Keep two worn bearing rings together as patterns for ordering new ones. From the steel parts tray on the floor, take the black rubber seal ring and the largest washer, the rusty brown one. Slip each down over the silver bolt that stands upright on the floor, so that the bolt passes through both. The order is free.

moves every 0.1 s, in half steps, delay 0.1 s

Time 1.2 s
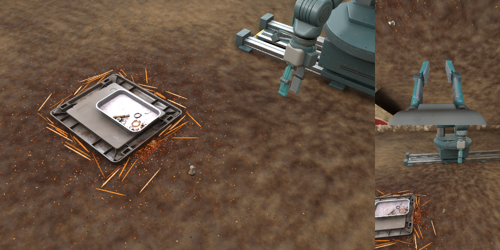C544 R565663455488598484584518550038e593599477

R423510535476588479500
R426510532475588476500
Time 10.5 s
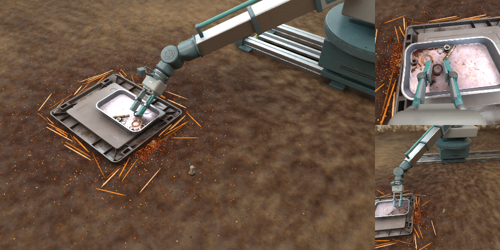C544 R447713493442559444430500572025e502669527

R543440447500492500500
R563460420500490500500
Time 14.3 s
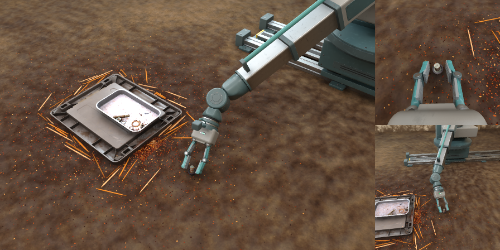C544 R496721431461559429412500548038e538676481

hold
R500486500
R500472500
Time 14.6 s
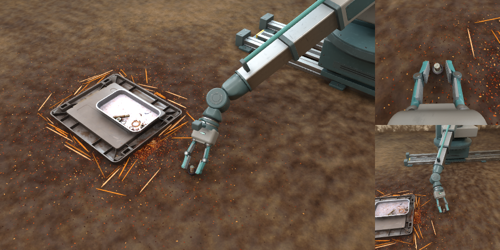C544 R496721431461559429412500548038e538676481

R500448500
R498432503500498500500
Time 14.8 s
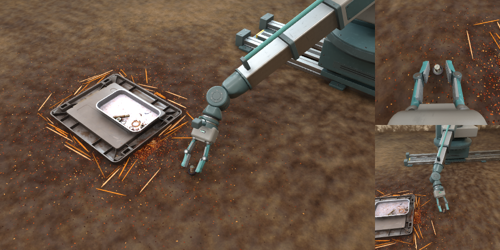C544 R496718431461559429412500548038e538674481

R483420519500492500500
R461420541500484500500
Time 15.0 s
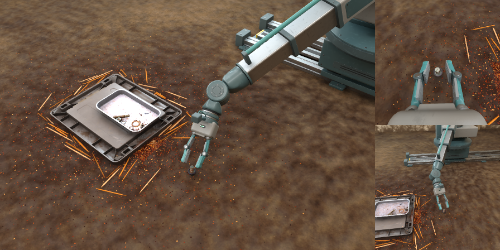C544 R496712431462559429412500547038e538669481

R439438564500476500500
R422462579500470500500
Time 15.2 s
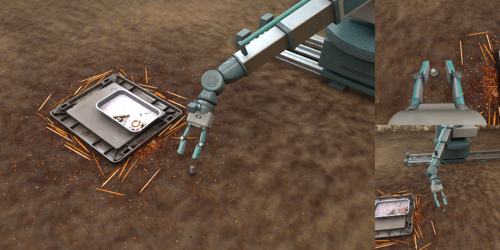C544 R492705435465559427410500543038e535663484

R413484587500464500500
R409496589500462500500
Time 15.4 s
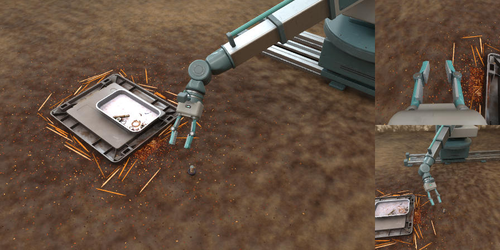C544 R485702442473559424406500534038e526659491

R409500589500460500500
R409502589500458500500
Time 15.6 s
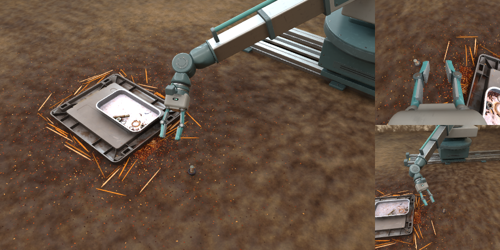C544 R477701450482559421403500523038e513659499

R410502592500458500500
R410504592500460500500
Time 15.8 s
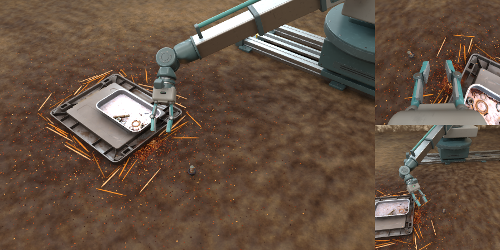C544 R469702458492559420400500510038e500659506

R411502591500464500500
R412504589500468500500
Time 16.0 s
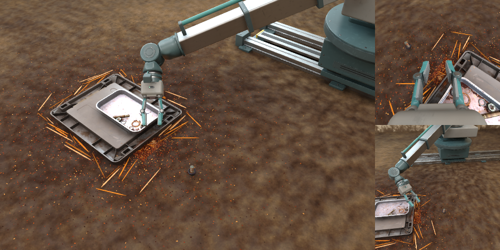C544 R461702466501559419400500498038e487660514

R420514582500474500500
R430526572500482500500
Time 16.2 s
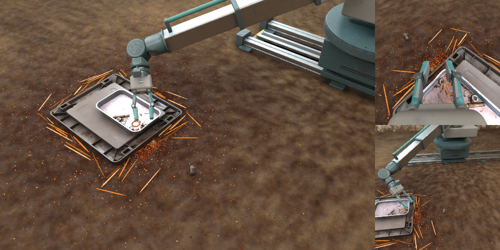C544 R454702474509559420401500488038e475661521

R450540550500490500500
R471548528
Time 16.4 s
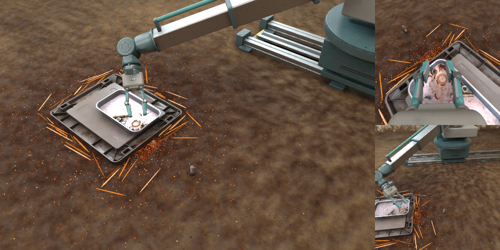C544 R448705480513559420401500483038e465663526

R489546512
R498538503
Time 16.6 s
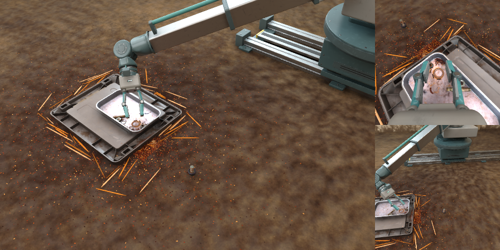C544 R446709482514559420402500482038e461666529

R500522500
R498512499
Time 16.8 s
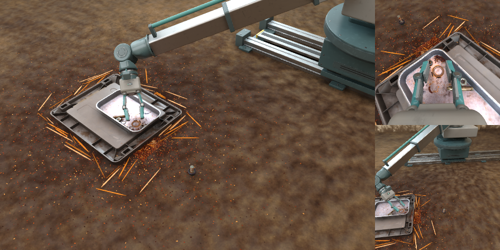C544 R445712483514559420402500482038e461670530

hold
hold
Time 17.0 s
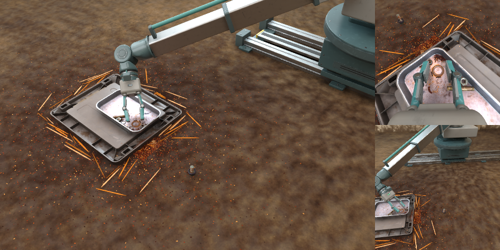C544 R445713483514559420402500482038e461671530

hold
R500504500
R500510500
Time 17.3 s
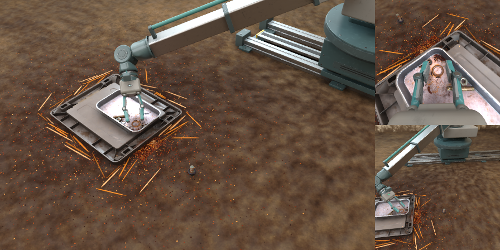C544 R445713483514559420402500482038e461671529

R500514500
R500516500
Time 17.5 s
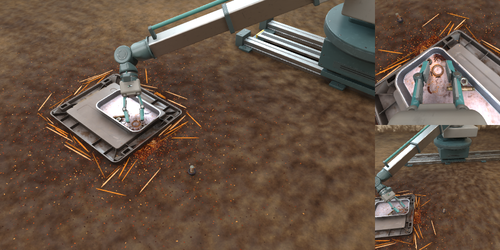C544 R445714483514559420402500482038e461672529

R500514500
R500510500
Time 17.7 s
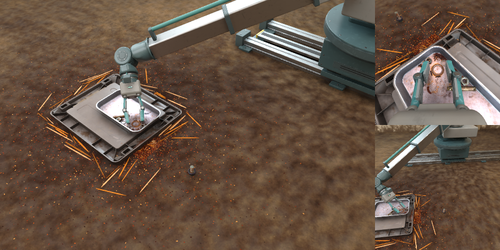C544 R445715483514559420402500482038e461673529

R500506500
hold
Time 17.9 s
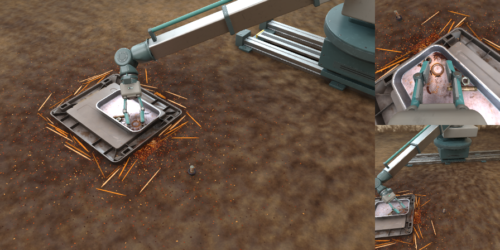C544 R445716483514559420402500482038e460674529

hold
hold
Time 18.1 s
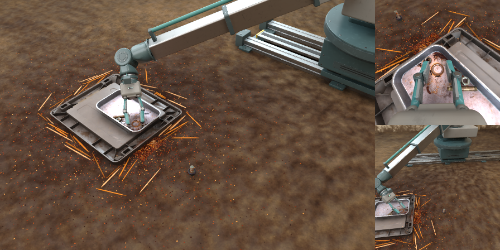C544 R445716483514559420402500482038e460674529

hold
R500504500500500500487
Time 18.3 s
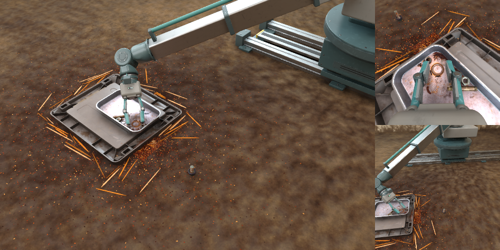C544 R445716483514559420402500482038e460674529

hold
hold
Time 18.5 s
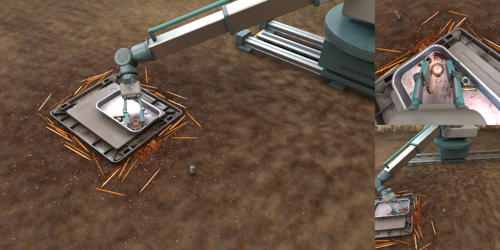C544 R445716483514559420402500482038e460674530

hold
hold
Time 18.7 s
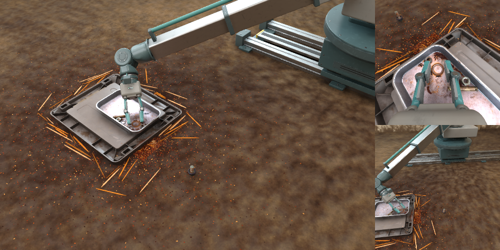C544 R445716483514558420402500482031e460674530

hold
R498504499500500500494
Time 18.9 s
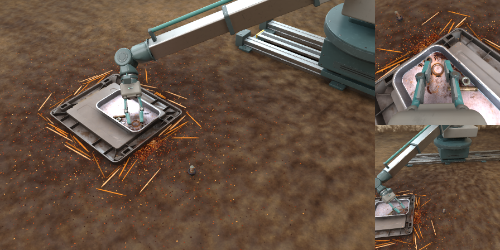C544 R445716483514558420402500482030e460674530

hold
hold
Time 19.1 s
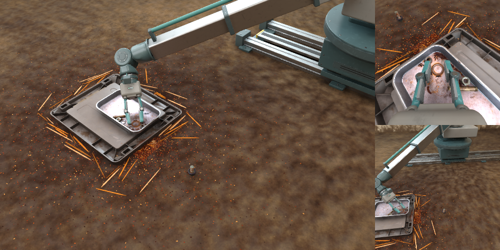C544 R445716483515558420402500482030e460674530

hold
hold
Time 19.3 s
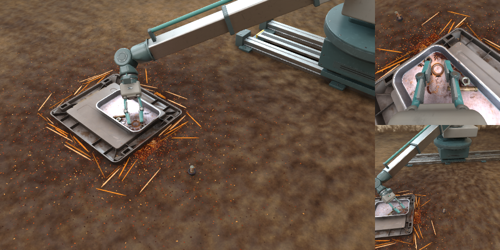C544 R445716483515558420402500482030e460674530

hold
R500494500
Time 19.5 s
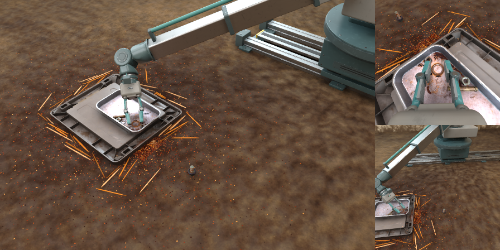C544 R445716483515558420402500482030e460674530

R500480500
R500458500
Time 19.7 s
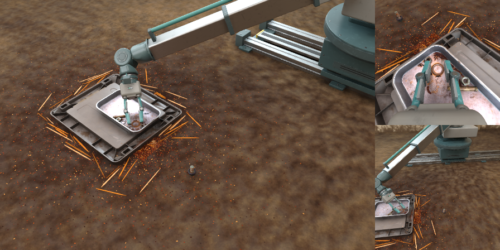C544 R445716483515558420402500482030e460674530

R504442495500504500500
R519436479500510500500
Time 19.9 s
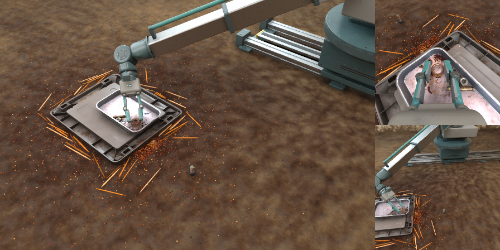C544 R445712483514558420402500482030e460671530

R539438459500516500500
R563456437500522500500
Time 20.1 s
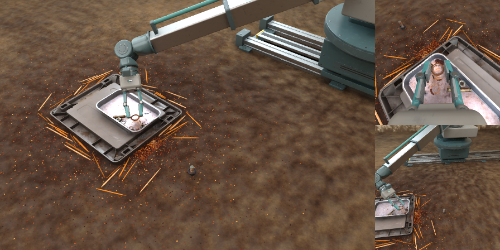C544 R447706481512559420401500486030e462666529

R577476425500530500500
R584492416500534500500
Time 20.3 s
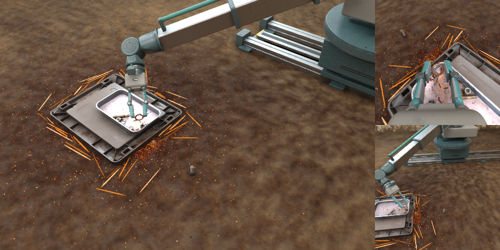C544 R452702475506559419400500492030e470662525

R587500413500538500500
R587504413500540500500
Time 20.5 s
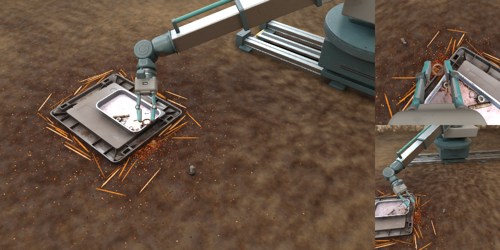C544 R460702468498559419400500503030e481660518

R585504414500540500500
R585504414502540501500
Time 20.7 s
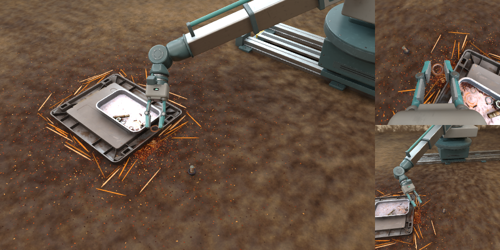C544 R467702460488559420401500515030e494660511

R587504413502538501500
R587504413500536500500
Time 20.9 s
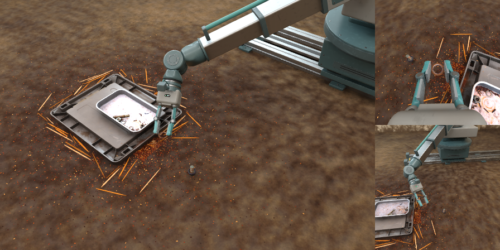C544 R475703452478559422404500527030e506660504

R584502416499532502500
R577508423500526500500
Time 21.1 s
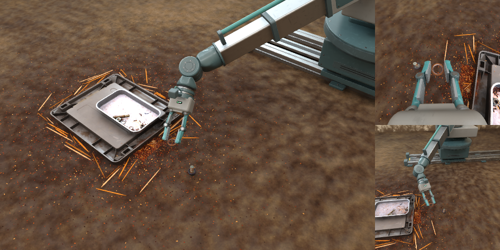C544 R482703444470559425407500537030e519660496

R569516432500520500500
R553526447500512500500
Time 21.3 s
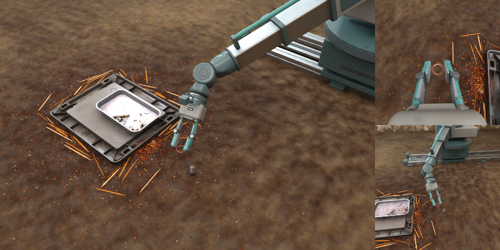C544 R489704438464559428410500545030e529660489

R537534461
R523534477500502500500
